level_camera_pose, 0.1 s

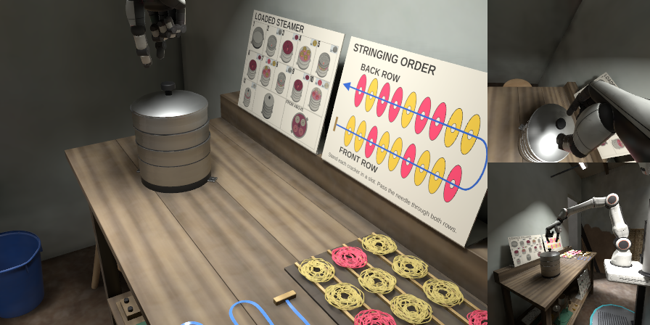R -218 272 1104, 0 100 0, 27 0 96, 30, tips 21 30 176, 21 102 178, 9 62 105, -14 57 93, -31 55 85. Base. Camera 613, -1 45 89, 100 1 0
R446568526500600500527500596030t500500500i500500500m500500500r500500500l500500500 B500500500

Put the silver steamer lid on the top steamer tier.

R439566519500600500527500596030m500500499
